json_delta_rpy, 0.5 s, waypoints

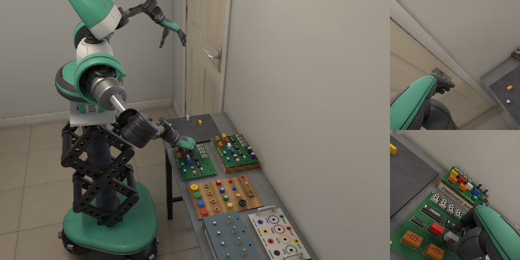R 370 -232 27, 8 0 -100, 100 -2 8, 0, tips 15 36 124, 16 58 125, 7 45 63, -10 43 56, -22 42 51. L 400 201 390, 0 0 -100, -100 0 0, 96, tips 15 12 123, 21 -106 124, 4 -106 125, -13 -107 122, -28 -104 102. Base. Camera 30 -1479 1119, 23 77 -59, 96 -27 2

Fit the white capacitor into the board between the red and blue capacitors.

{"right": {"position": {"x": -2.0, "y": -1.1, "z": -17.1}, "grip": 0.00, "thumb": {"thumb_x": 4.6, "thumb_y": 37.4, "thumb_z": -19.4}, "index": {"index_x": 8.0, "index_y": -35.2, "index_z": -20.1}, "middle": {"middle_x": -0.1, "middle_y": -0.6, "middle_z": 0.6}, "ring": {"ring_x": 0.1, "ring_y": 0.2, "ring_z": -0.2}, "little": {"little_x": 1.0, "little_y": 0.0, "little_z": 1.0}}, "left": {"position": {"x": 0.1, "y": -0.1, "z": 0.0}}, "base": {"forward": -0.1, "left": 0.1, "turn_left": 0.0}}
